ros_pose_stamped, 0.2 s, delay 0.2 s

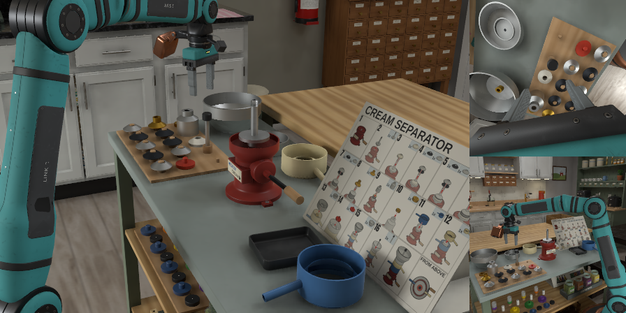R 557 537 194, 0 -1 -100, -73 -68 0, 70. Base. Camera 255 -1056 646, 22 90 -38, 97 -24 0
pose: {position: {x: 0.5567, y: 0.5371, z: 0.1944}, orientation: {x: 0.916, y: -0.401, z: 0.003, w: 0.002}}
gripper: {position: 0.0704}
base: {forward: 0.0000, left: 0.0000, turn_left: 0.000}

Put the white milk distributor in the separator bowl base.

pose: {position: {x: 0.5485, y: 0.5724, z: 0.0963}, orientation: {x: 0.968, y: -0.250, z: 0.000, w: 0.002}}
base: {forward: 0.0002, left: 0.0001, turn_left: 0.000}
